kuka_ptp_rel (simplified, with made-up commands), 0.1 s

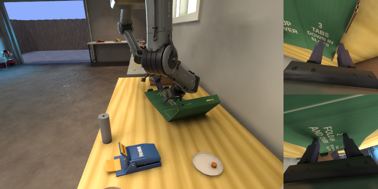R joints -5 9 -36 74 -46 -28 -22, 230 66 21, -6 68 -73, -100 -9 0, 61. L joints -7 51 -72 105 24 -41 68, 220 225 39, 43 -8 -90, -9 99 -13, 38. Torso joints 753. Base. Camera -129 -748 447, 19 89 -40, 98 -22 -3

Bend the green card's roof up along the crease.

L: PTP_REL {A1 -0.25, A2 0.65, A3 0.16, A4 2.66, A5 0.57, A6 -1.56, A7 -0.71}
L: GRIP(36.0)
